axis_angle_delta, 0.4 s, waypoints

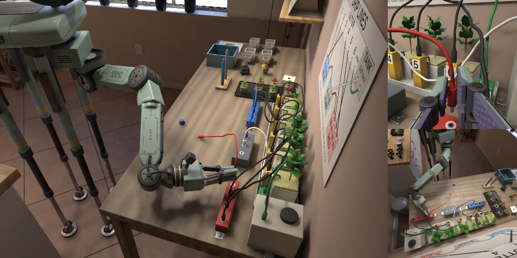R 750 -552 98, 100 6 -5, 6 -100 3, 10. Base. Camera 610 -1104 724, 4 78 -63, 100 -6 -1

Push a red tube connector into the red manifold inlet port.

position: 0.1 0.0 -1.0; gripper: 0.0
base: 0.0 0.0 0.0
